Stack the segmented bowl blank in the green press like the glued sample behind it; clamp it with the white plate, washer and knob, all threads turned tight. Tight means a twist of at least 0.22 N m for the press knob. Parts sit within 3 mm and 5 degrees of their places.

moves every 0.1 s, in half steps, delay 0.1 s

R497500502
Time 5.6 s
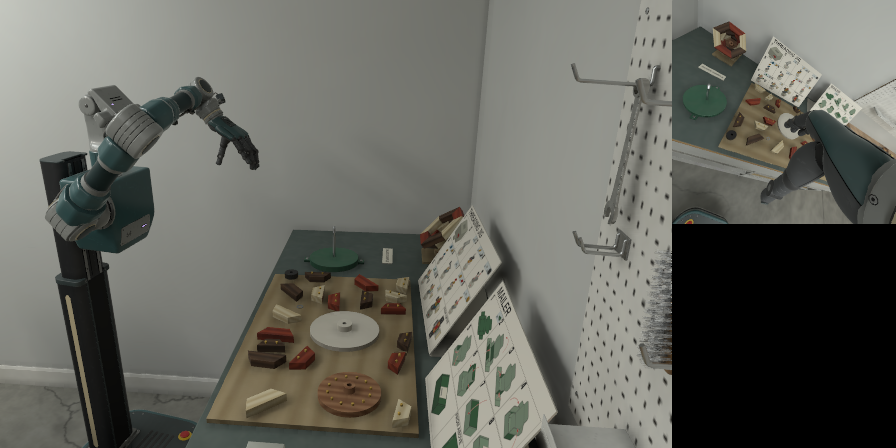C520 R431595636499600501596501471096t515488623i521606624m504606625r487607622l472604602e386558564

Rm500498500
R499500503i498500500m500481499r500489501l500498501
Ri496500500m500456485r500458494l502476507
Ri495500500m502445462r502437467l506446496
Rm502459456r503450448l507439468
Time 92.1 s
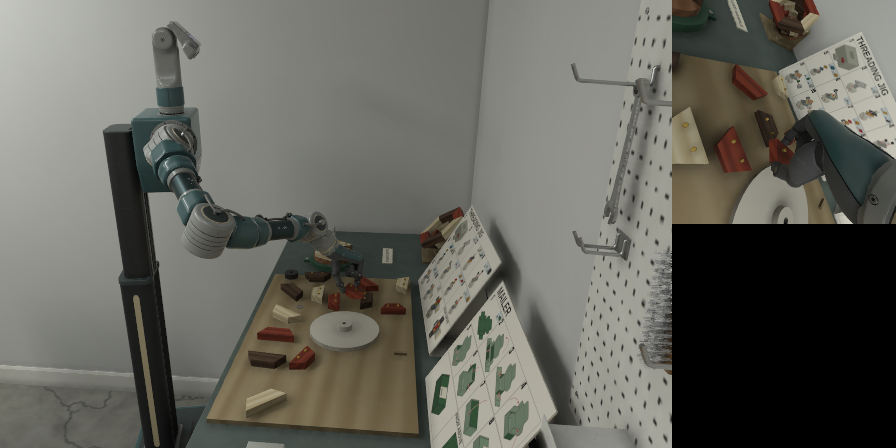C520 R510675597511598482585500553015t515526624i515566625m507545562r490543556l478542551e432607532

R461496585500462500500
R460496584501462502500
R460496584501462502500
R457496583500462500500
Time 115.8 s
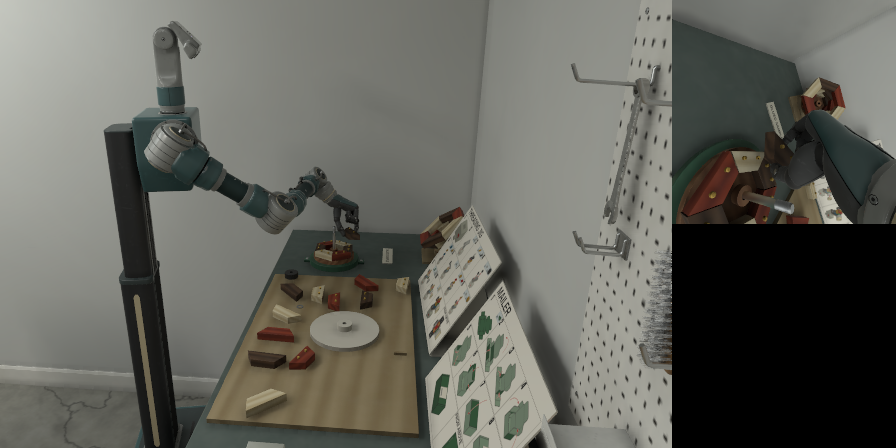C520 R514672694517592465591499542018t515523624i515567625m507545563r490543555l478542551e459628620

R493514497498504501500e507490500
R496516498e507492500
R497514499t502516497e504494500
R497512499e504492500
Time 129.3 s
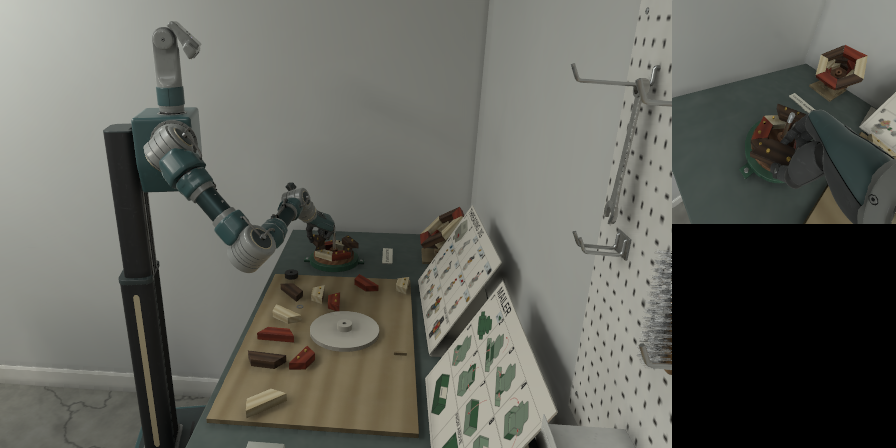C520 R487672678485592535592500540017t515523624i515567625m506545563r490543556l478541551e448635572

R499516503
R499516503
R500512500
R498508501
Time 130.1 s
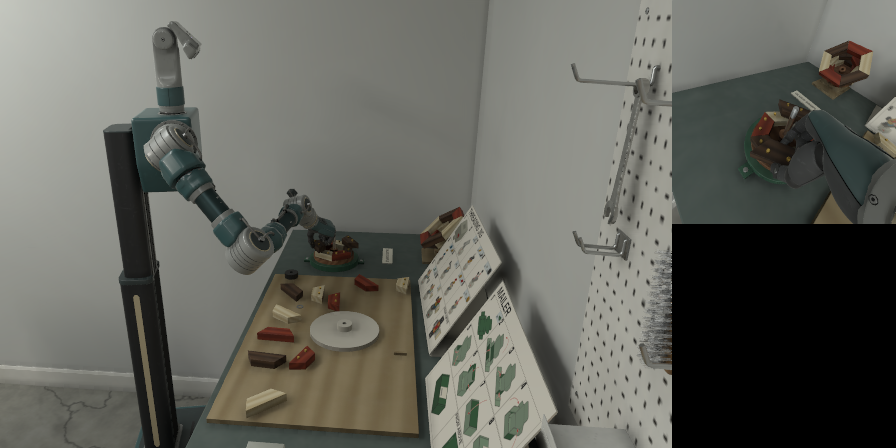C520 R487677679485592536591499541017t515523624i515567625m506545563r490543556l478541551e447637572

R498510501
R498508501
R498504501
hold
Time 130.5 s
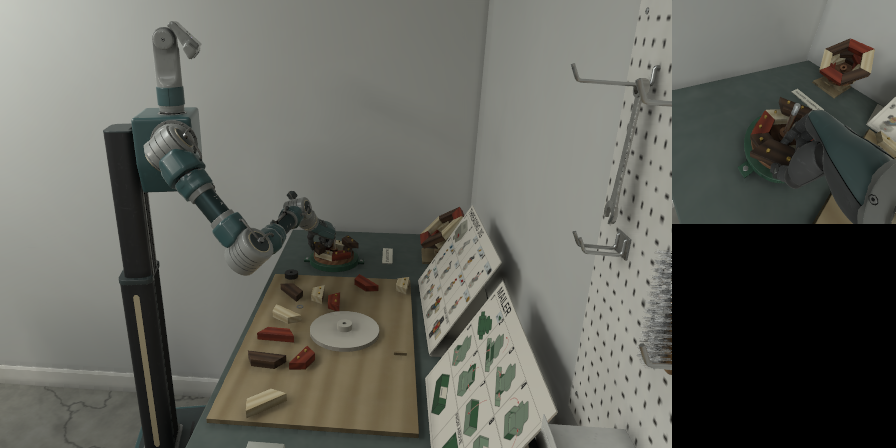C520 R487679678485592536591499541017t515524624i515567625m506545563r490543556l478541551e446637572

hold
Rt500508498i501492498
R497502502t499500500i500499500
Rt500499500i500501500
Rt500499500i500502500
Rt500498500i500502500
Rt500497500i500502500
Rt500493500i500508500m500499504r500500503l500499501
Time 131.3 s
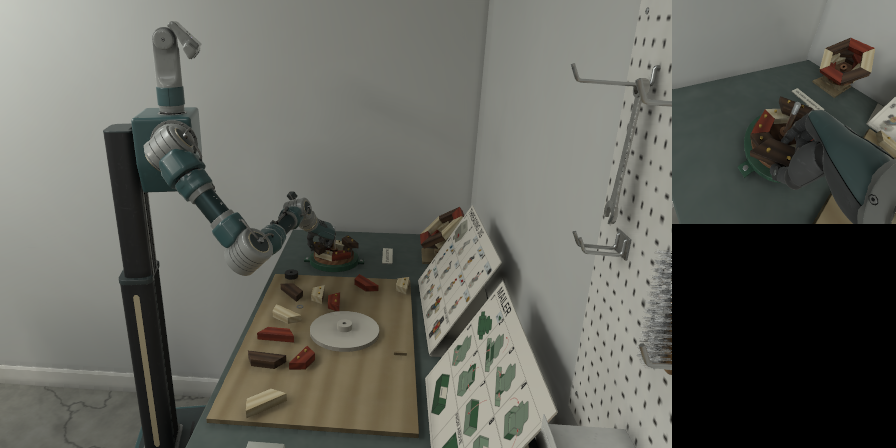C520 R487679678485592535591499541022t515521624i514570626m506545563r490543556l478541551e446637572

Rt500495500m500500506r500499504l501498505
Rt500498500m500500506r500497504l500499504
Rm500500506r500498505
R499492498m500499505r500499505l500500502
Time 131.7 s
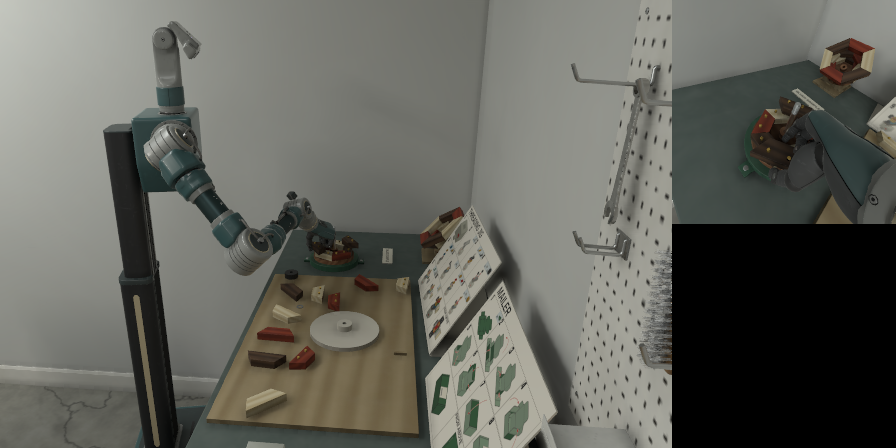C520 R487679678485592535591499541030t515516624i514578626m506544569r490540560l478540555e446637572

R499480491
R499466479500504500500m500500502
R501454464498506501500r500500502l500500502
R504458446498510501500
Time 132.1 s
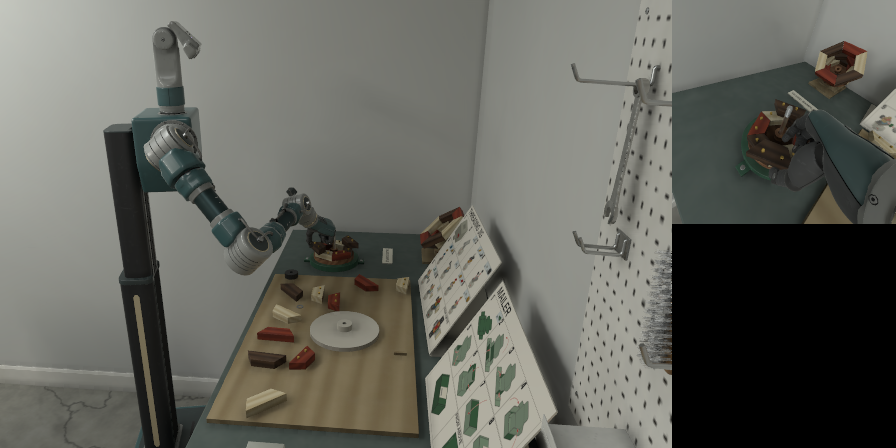C520 R487674675486592536592499539029t515516624i514578626m506543574r490540565l478540557e446636570

R512472424500516500500e485472438
R512488410500518500500l501499501e474472427
R514500404500516500500e466472427
R515510406498516501500e461472430
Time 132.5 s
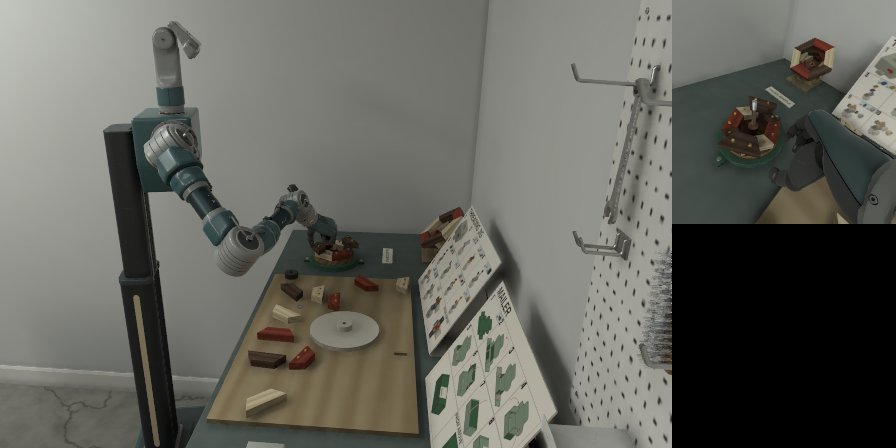C520 R490669658490592537596499529029t515516624i515578626m506544574r490540566l479539559e443630557

R516512405500516500500e460468435
R515514406500516500500e458466436
R515514406498518501500e460464443
R515514406498520501500e461462449
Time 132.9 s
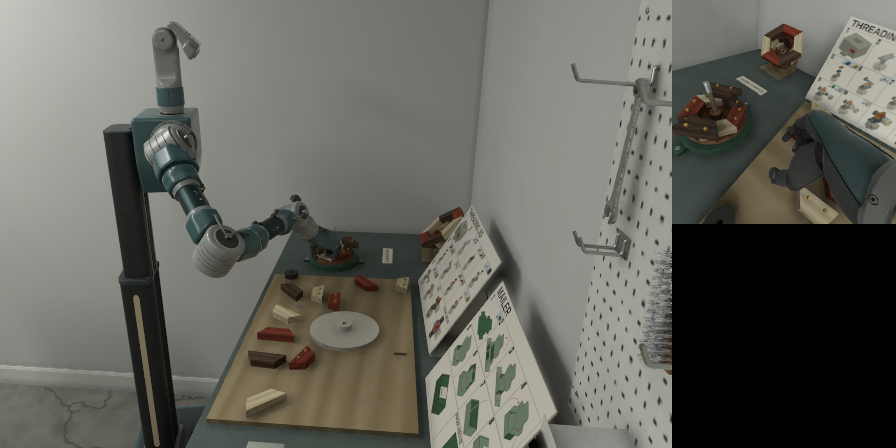C520 R494671636494592538599500516029t515516624i515578626m506544574r490540566l479539559e434624543

R515514403499518498500
R514516404499516498500
R515518406500514500500
R514522416498512501500
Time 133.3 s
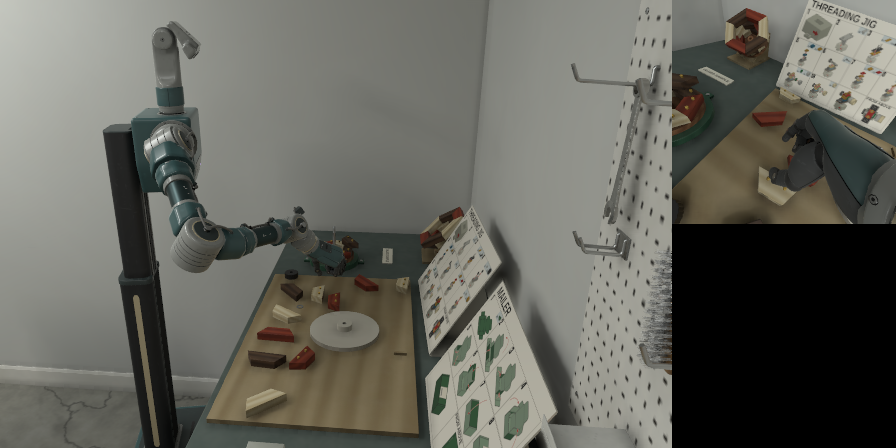C520 R497675615499593538600500503029t515516624i515578626m506544574r490540566l479539559e425616532

R510528428498508501500
R506530449500506500500
R504530472
R501522490
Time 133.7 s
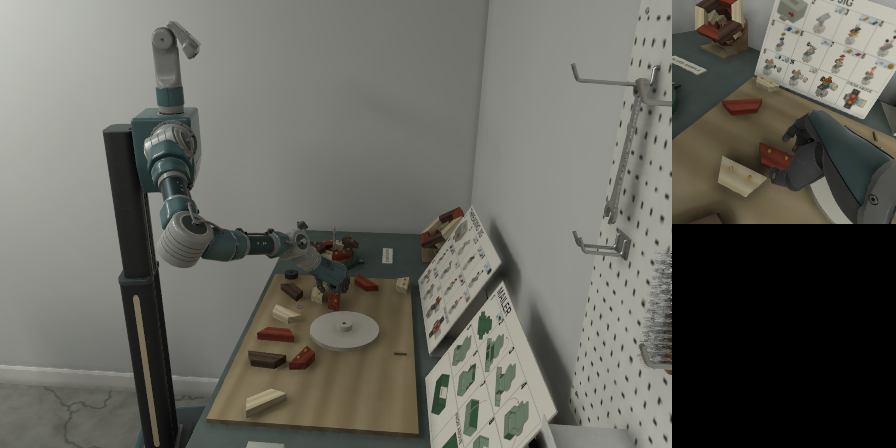C520 R500681601501593538600500497029t515516624i515578626m506544574r490540566l479539559e420610528

hold
hold
hold
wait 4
R498510504t500505500i500494500
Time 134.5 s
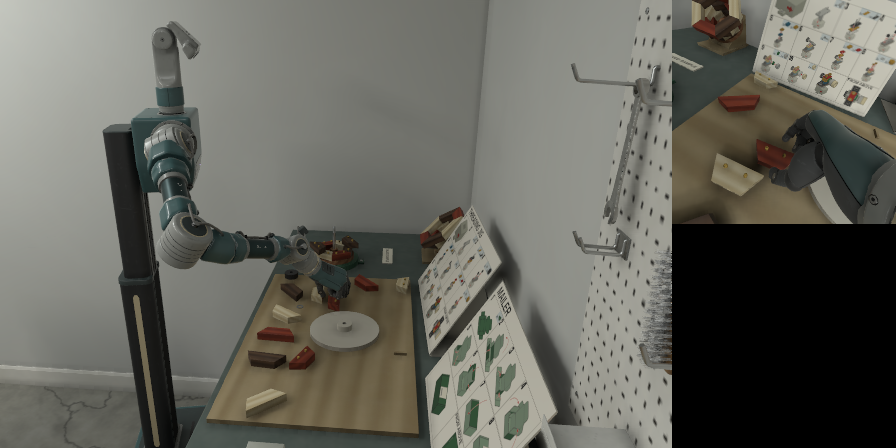C520 R500683600501593538600500497029t515516624i515578626m506544574r490540566l479539559e419611528

R497522502
R497526502t500505500i500494500
R498520501t500504500i500493500
R498512501t500504500i500493500
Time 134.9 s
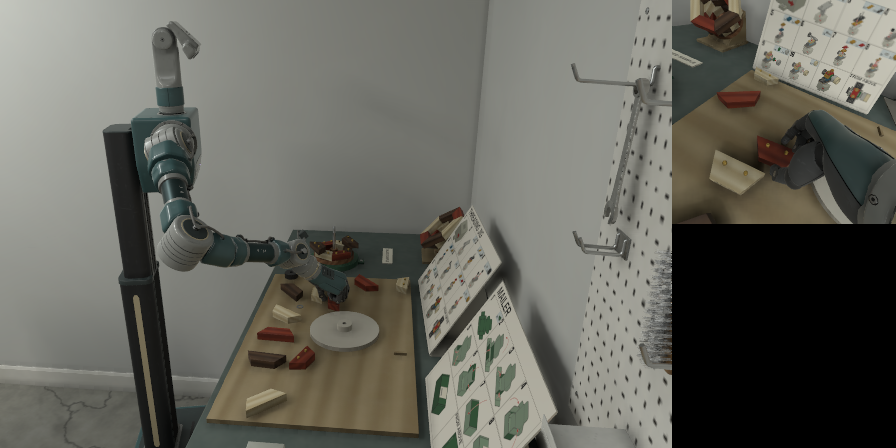C520 R500687600501593538600500497022t515521624i515572626m506544574r490540566l479539559e419613529

R497506502t500504500i500493500
R497502502t501503500i501495499
Rt501508498i502490497m500500498r500501498l500501499
Rt501515496i502484495m500500497r500500497l500500497
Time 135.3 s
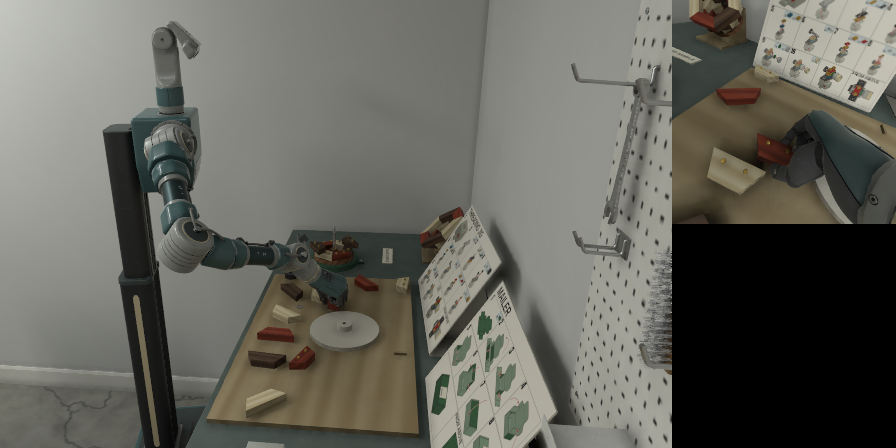C520 R500689600501593538600500497018t515523625i515568626m506544574r490540566l479539559e419614529

Rt501516496i502484495m500500497l501500497
R498496501t501517496m500500497r500500497l501500497
R499482503m500500497r500500497
R500466507499502498500m500500497l500500498
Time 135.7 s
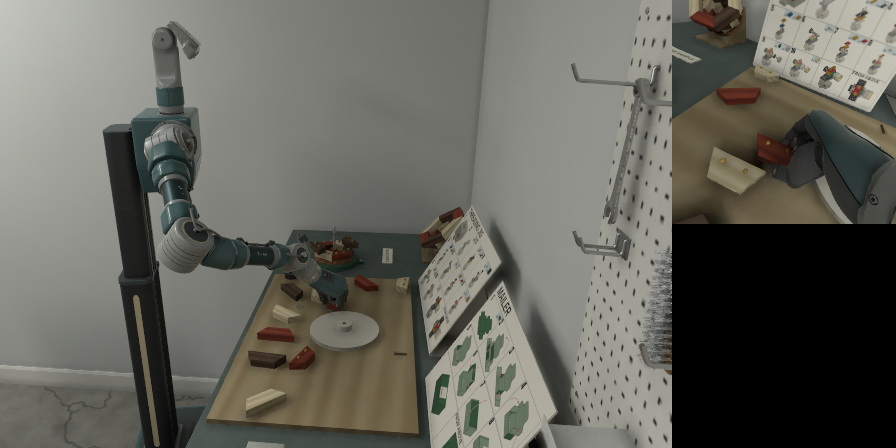C520 R500689600501593538600500497017t515523624i515567625m506544571r491540563l479539556e419614529

R501448525499506498500m500500497r500500497l500500498
R502442546500510500500e519500507
R509452575500516500500m500500497r499500497l500501498
R513468598500522500500
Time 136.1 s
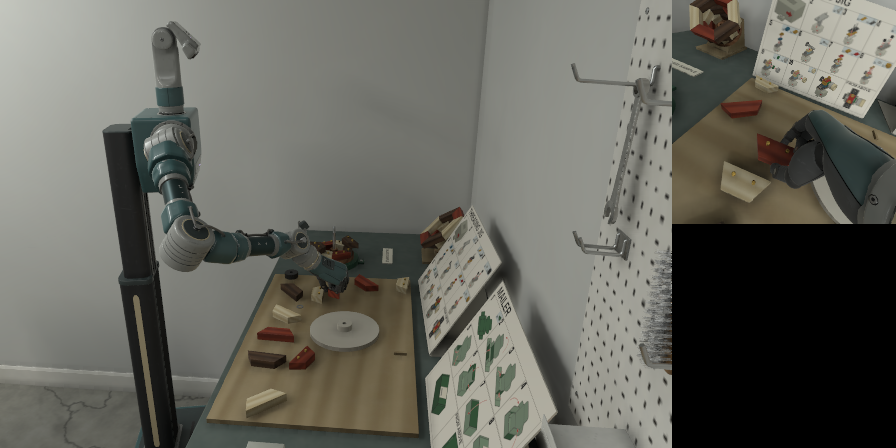C520 R501679605503593537600500493017t515523624i515567625m507544567r491540560l479539554e421613529

R515478608500526500500m500500497r500501498
R516482610500530500500
R514484609500530500500m500501498l500501499e551570605
R514486609500530500500r500501499e552558614
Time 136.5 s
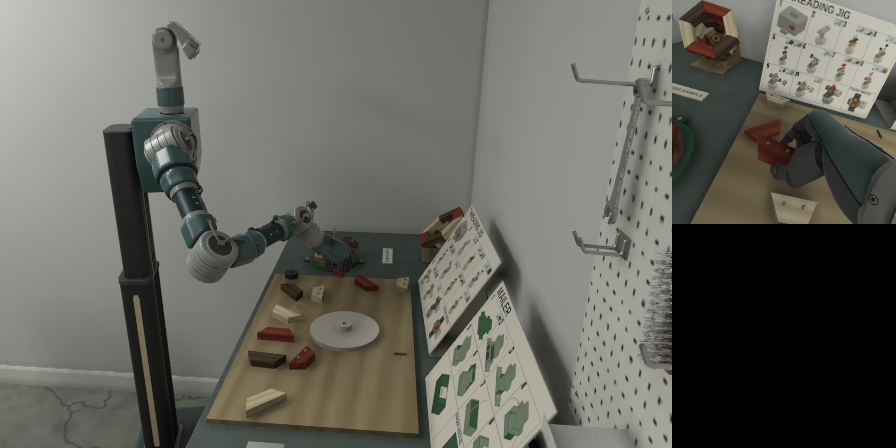C520 R505674627510593536597500474017t515523624i515567625m507544564r490541557l479540552e431630546

R514486609499530498500e549548620
R513486608500528500500
R514484606500524500500r499501499
R512488603499520498500
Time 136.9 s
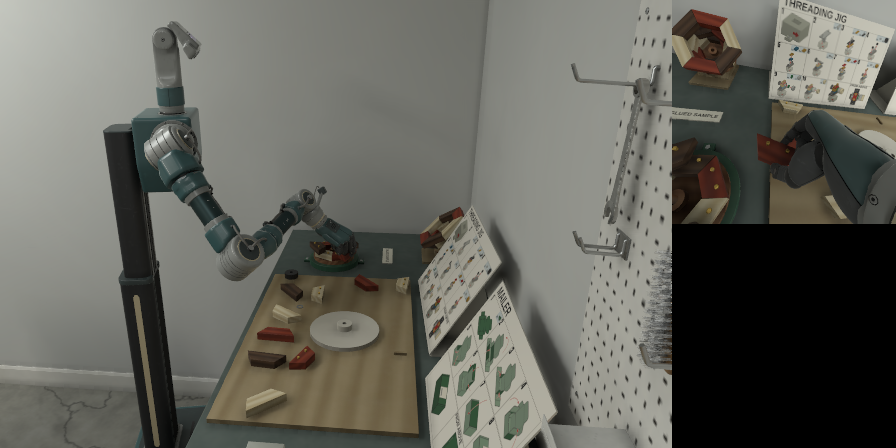C520 R509671650518593533589500454018t515523624i515567625m507545563r490541557l478541551e442641573

R508492592499516498500e524502600
R504498575500510500500e518496578
R498506553500506500500e508500554
R493512535500504500500e501502535
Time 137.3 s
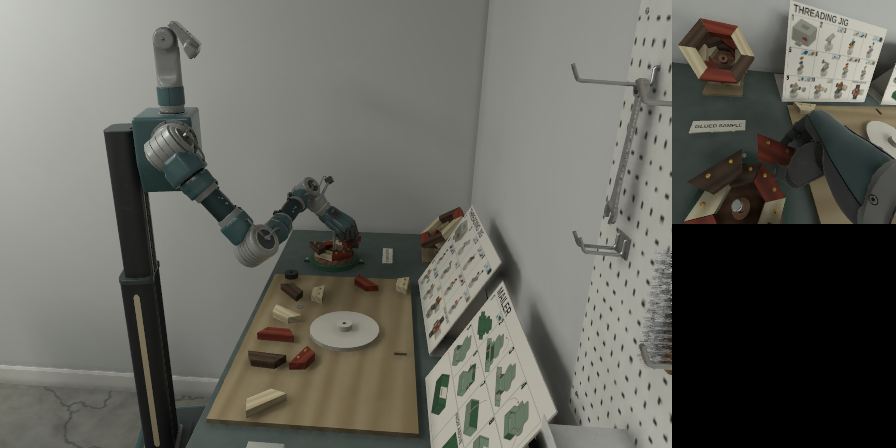C520 R512669670522593530582499443018t515523624i515567625m507545563r490542556l478541551e448642595

R494508518
R497502507
hold
hold
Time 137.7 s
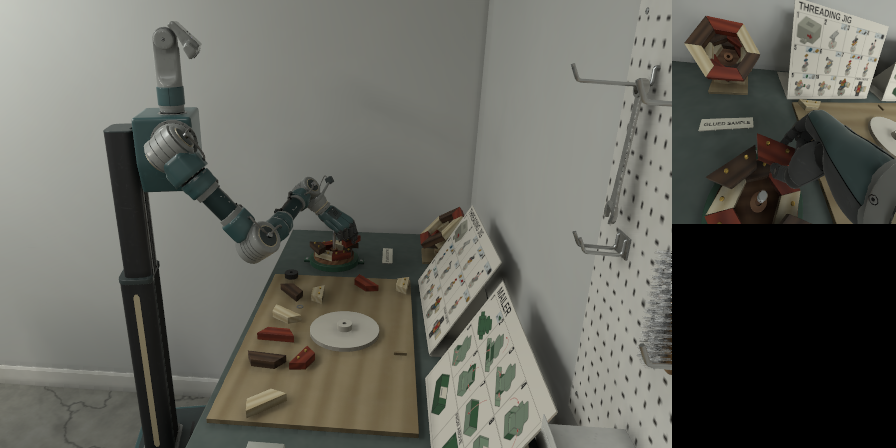C520 R512671675522593530581499442018t515523624i515567625m507545563r490542556l478541551e448642600

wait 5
R494504501502500499500
R491510501
R491514501502498499500
R494516501
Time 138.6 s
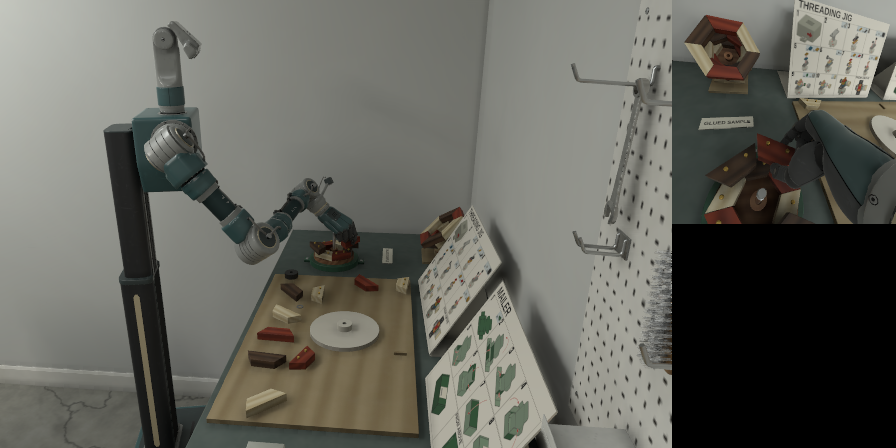C520 R511672674523592531581500442018t515523624i515567625m507545563r490542556l478541551e447643599

R495514503
R495512503
R496508505
R497506502
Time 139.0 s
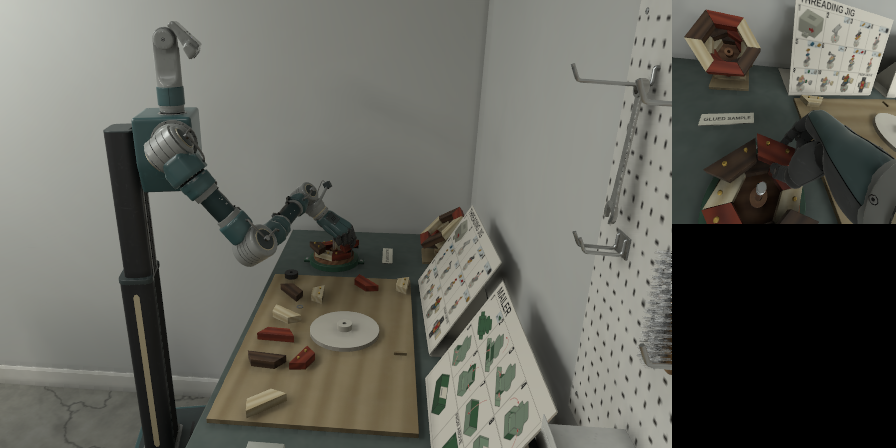C520 R510676675523592531582500442018t515523624i515567625m507545563r490542556l478541551e445644599

R497506502
R497508502
R497508502
R498508501
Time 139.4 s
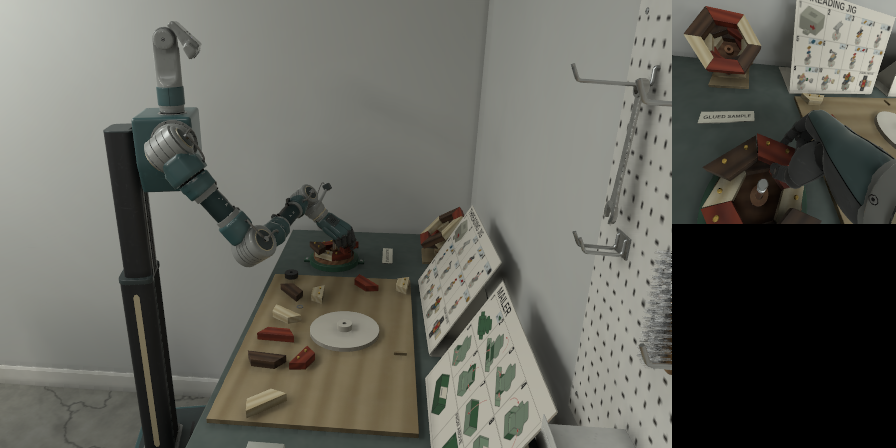C520 R510677675522592532582500443018t515523624i515567625m507545563r490542556l478541551e445645599

R498506501
R498504501
hold
hold
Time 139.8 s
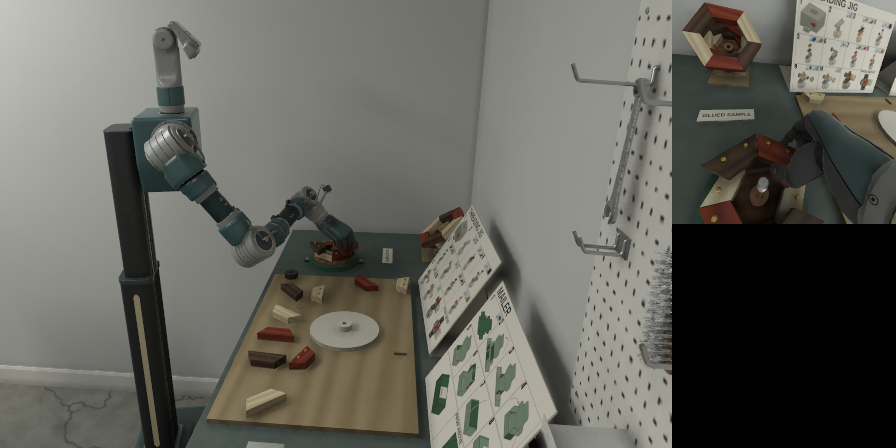C520 R510679675523592532582500443018t515523624i515567625m507545563r490542556l478541551e444645599

Rt500509498i501492498
Rt499500500i500499500
Rt500499500i500501500
Rt500498500i500501500
Rt500498500i500502500
R499500503t500498500i500503500
Rt500494500i500508500m500499504r500500503l500500502
Rt500495500m500499506r500499504l500499503
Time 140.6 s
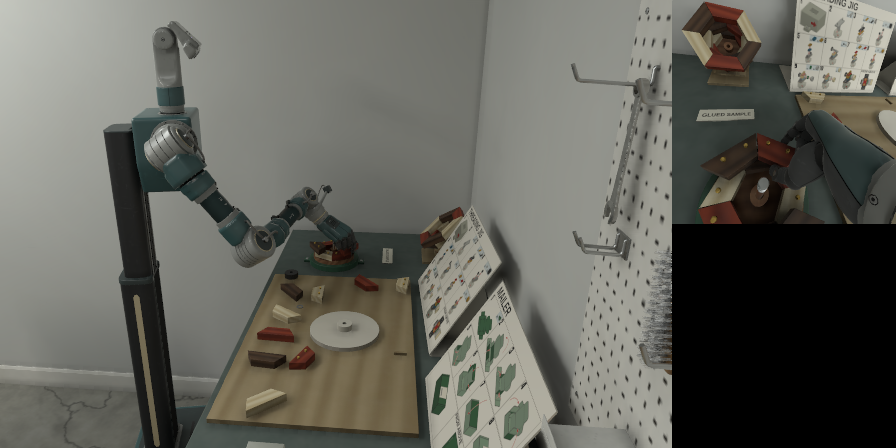C520 R510679675522592532582500443023t515520624i515571626m507545563r490542556l478541551e444645599

Rt500498500m500500507r501497505l501498506
Rm500500506r500499505
R496492498m500500505r500500504l500500503
R494480490m500500504r500501503l500500502
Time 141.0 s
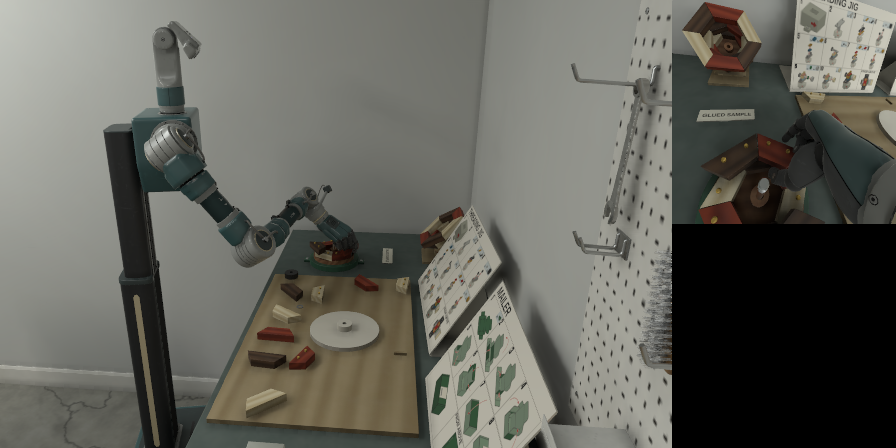C520 R510679675522592532582500443029t515516624i515577626m507544571r490540563l479539557e444645599

R488470472r500500502l500500502
R478466453498500501500r500500502e501496452
R468474433497498502500e494496433
R461488418e480500418
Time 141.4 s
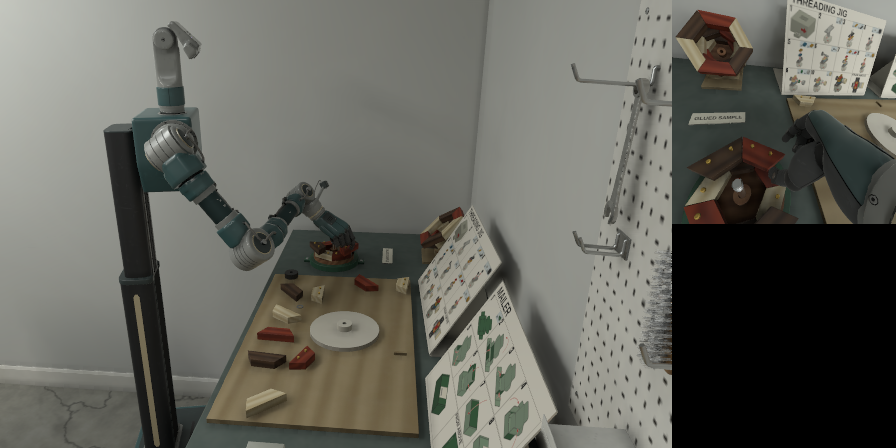C520 R507673667522592531582500443029t515517624i515577626m507544574r490540565l478539559e444645593

R461500407497498502500e469498409
R468504402497498502500e466490403
R476504400497498502500e466482403
R480504399497496502500e463476403
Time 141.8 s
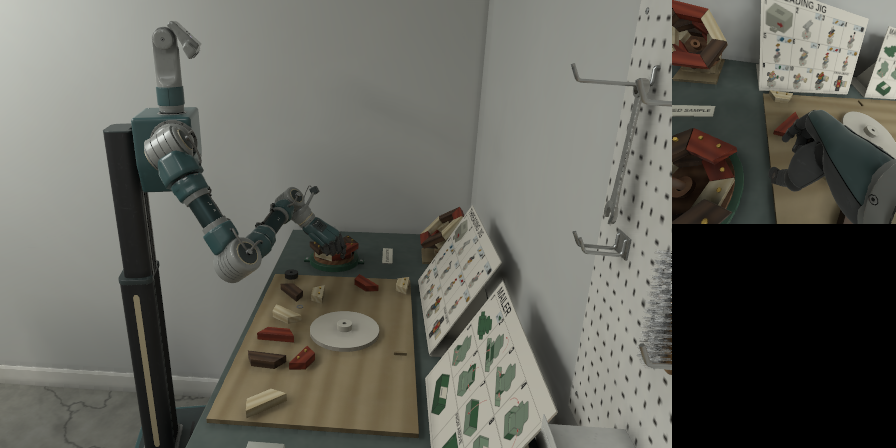C520 R499672646520593529583500444029t515517624i515577626m507544574r490540566l478539559e438644574

R484502399497496502500e462466404
R484502399495498503500e461456407
R484502399495498503500e459448408
R484504399497498502500e456440410
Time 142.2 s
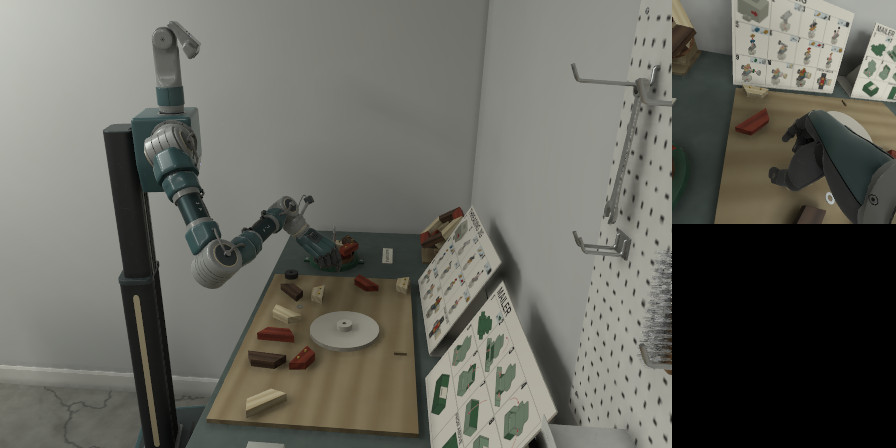C520 R496673623518595527584500446029t515517624i515577626m507544574r490540566l478539559e430637553

R486504398497498502500
R486502398495496503500
R483502397495496503500
R483502397497498502500
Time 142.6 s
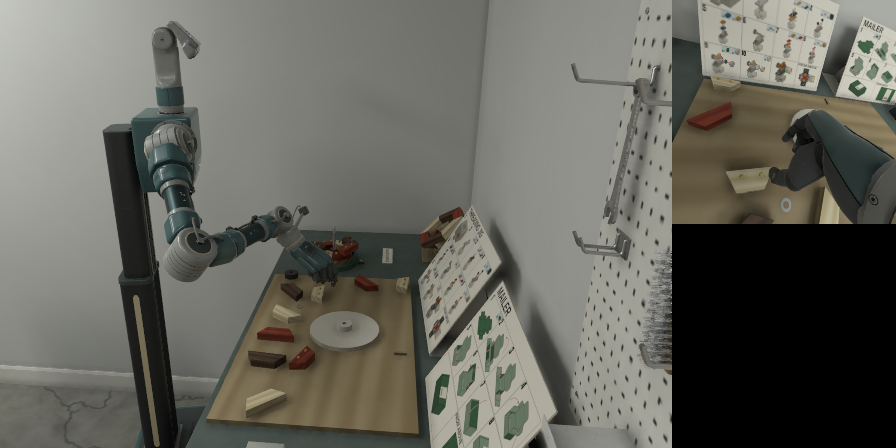C520 R492674600515596525586500448029t515517624i515577626m507544574r490540566l478539559e420623534

R484502399496498500500
R484502399494498501500
R484504399495498503500
R486504398497496502500
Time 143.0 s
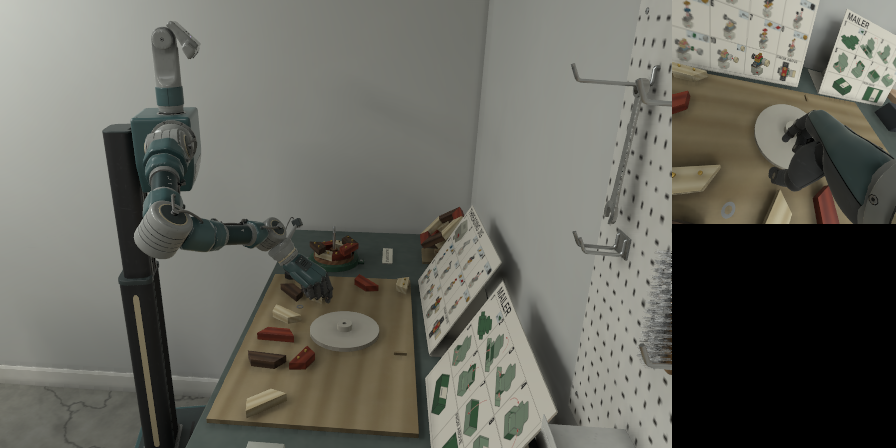C520 R489675578513597522586500450029t515517624i515577626m507544574r490540566l478539559e411602522

R483502397497496502500
R483502397497498502500
R484502399497498502500
R484502399
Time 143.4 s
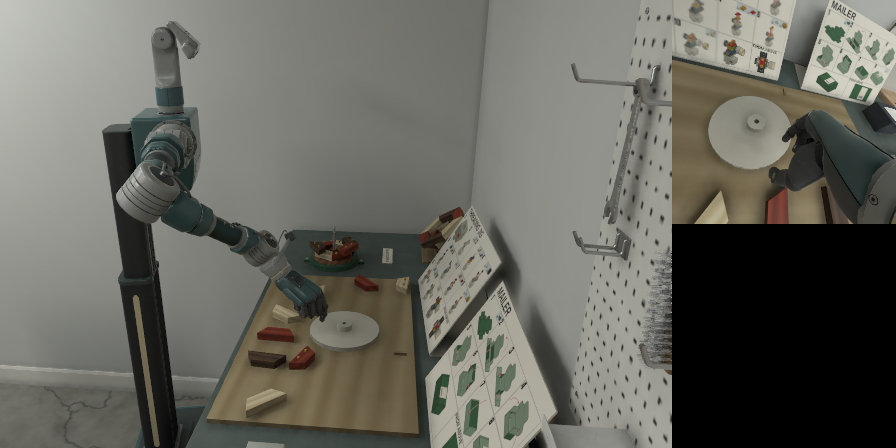C520 R486676555511597520587500452029t515517624i515577626m507544574r490540566l478539559e407580517

R483504405497498502500
R485504415
R488504432
R491502451
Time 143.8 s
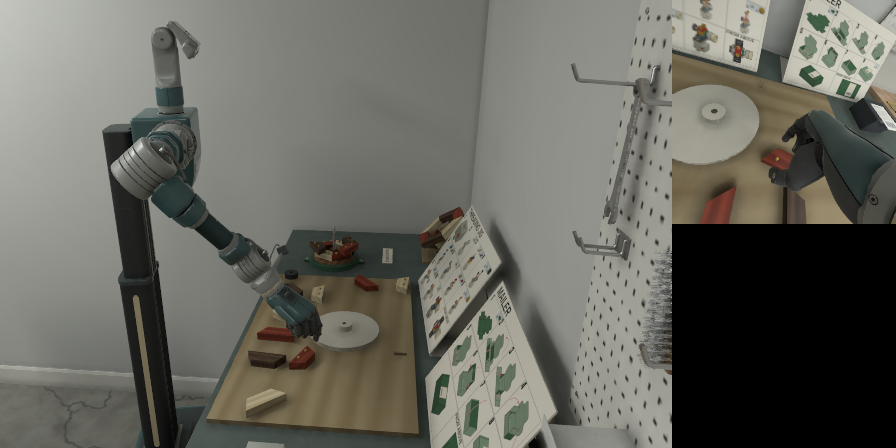C520 R483676535510598519588500453029t515517624i515577626m507544574r490540566l478539559e406568518

R494502471
R496500490498500501500
hold
hold
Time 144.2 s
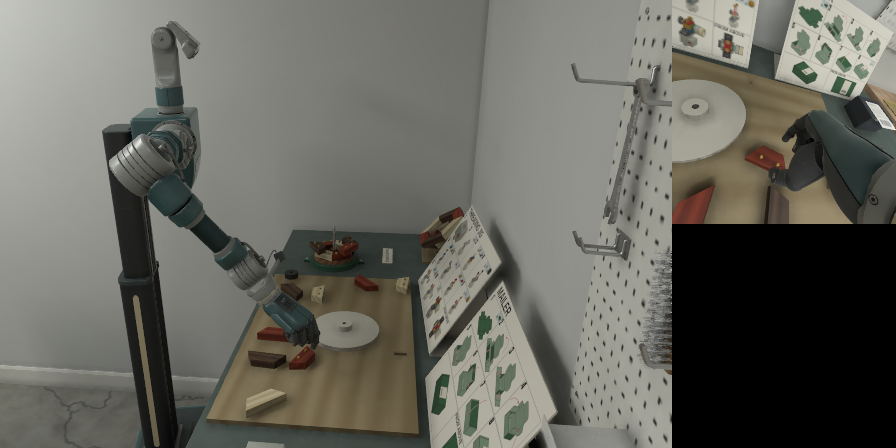C520 R482677529510598519588500453029t515517624i515577626m507544574r490540566l478539559e405566518

hold
R497494502
R497480502e494488499
R498464501e494474499
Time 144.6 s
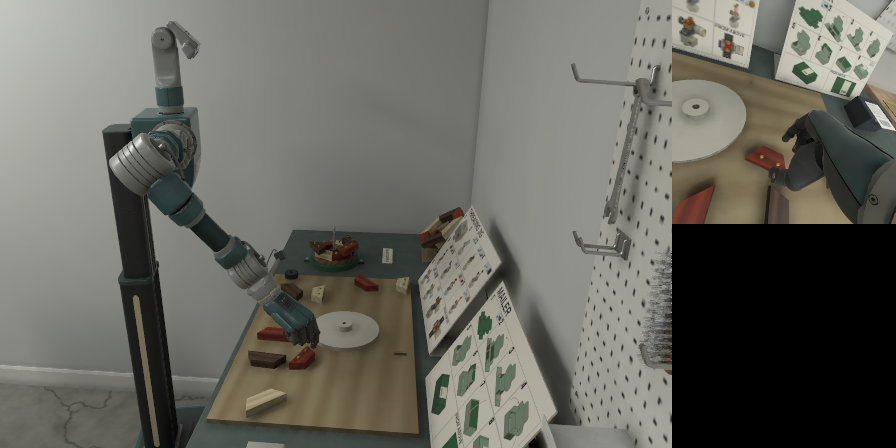C520 R482676529509598518588500453029t515517624i515577626m507544574r490540566l478539559e405565518

R499458503e499464498
R497464502e502466499
R498476501e502480499
hold
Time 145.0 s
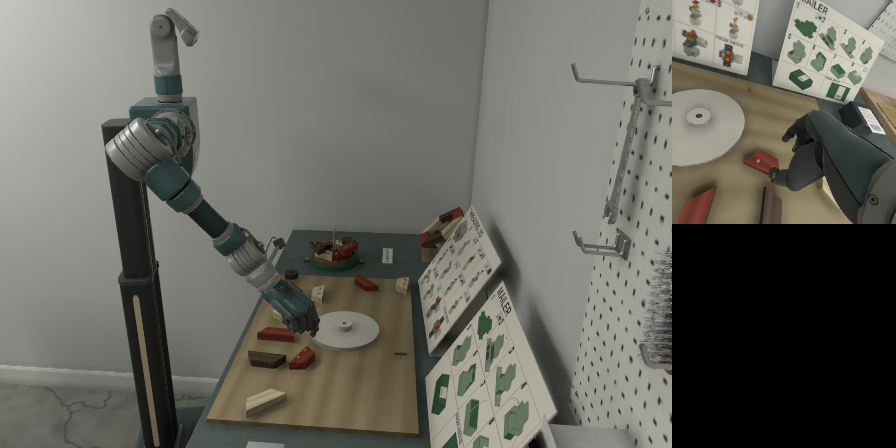C520 R482668529509598518588500453029t515517624i515577626m507544574r490540566l478539559e405558518

hold
hold
hold
R498512504
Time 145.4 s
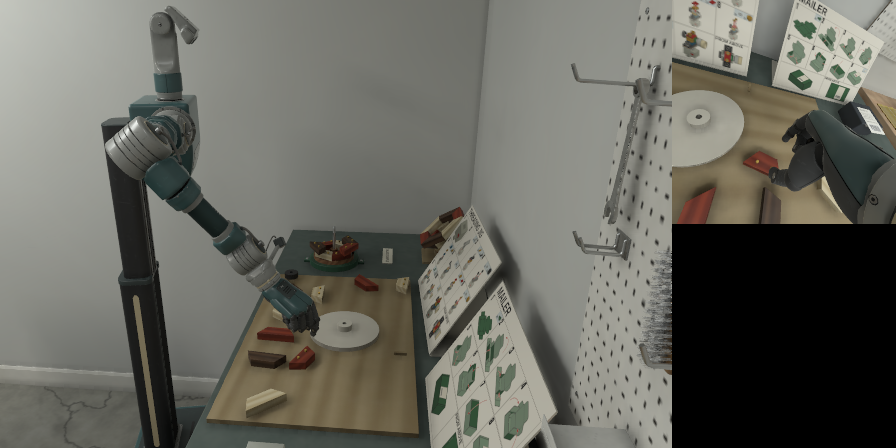C520 R482668529509598518588500453029t515517624i515577626m507544574r490540566l478539559e405557518

R499528503
R499544503499500498500
R499552503
R499548503
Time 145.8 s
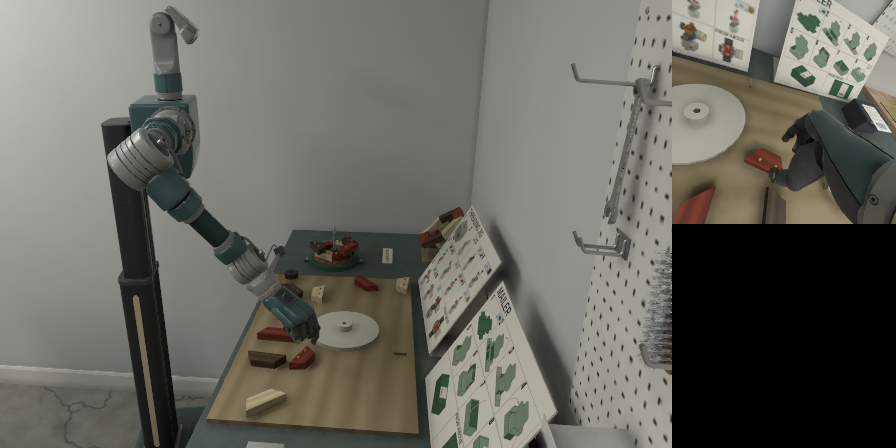C520 R482675529510598518588500453029t515517624i515577626m507544574r490540566l478539559e405563517

R499536503
R498518504
hold
R498498501
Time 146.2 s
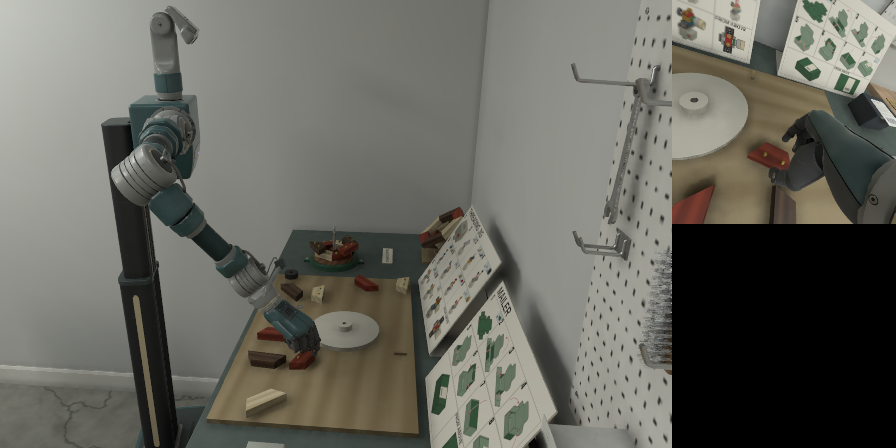C520 R482682529510598518588500453029t515517624i515577626m507544574r490540566l478539559e406571517

hold
R498500501t500503500i500497500
R498512501500498500500t500505500i500494500
R498524501t500505500
R498526501t500504500i500494500
